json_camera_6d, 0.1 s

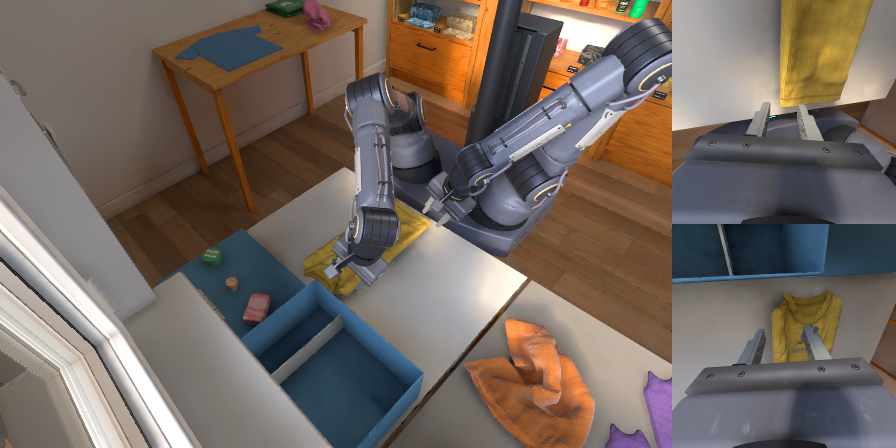R 33 116 906, -17 49 85, -70 -67 24, 54. L 251 -21 1026, -19 46 87, -63 -73 25, 39. Base. Camera 814, -6 -69 -72
{"right": {"position": [0.033, 0.116, 0.906], "rotation": [-0.691, 0.556, -0.462, -0.701, -0.670, 0.243], "gripper": 0.054}, "left": {"position": [0.251, -0.021, 1.026], "rotation": [-0.750, 0.503, -0.429, -0.634, -0.732, 0.251], "gripper": 0.039}, "base": [0.000, 0.000, 0.000]}

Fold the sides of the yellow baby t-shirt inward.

{"right": {"position": [0.032, 0.097, 0.900], "rotation": [-0.657, 0.585, -0.476, -0.747, -0.589, 0.309], "gripper": 0.055}, "left": {"position": [0.252, -0.022, 1.008], "rotation": [-0.780, 0.465, -0.419, -0.609, -0.717, 0.339], "gripper": 0.055}, "base": [0.000, 0.000, 0.000]}
